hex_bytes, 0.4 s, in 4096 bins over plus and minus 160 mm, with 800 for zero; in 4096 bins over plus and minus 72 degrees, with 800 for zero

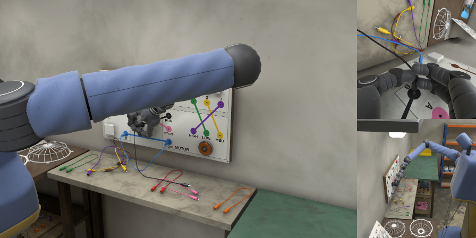R -197 512 1525, -55 63 55, -59 -76 29, 0, tips 0 -13 161, 15 0 158, -15 11 161. Base. Camera 1526, 0 29 96, 100 1 0

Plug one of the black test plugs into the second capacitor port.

7F38027A2800800800FFF800800800800800800800800800800800800
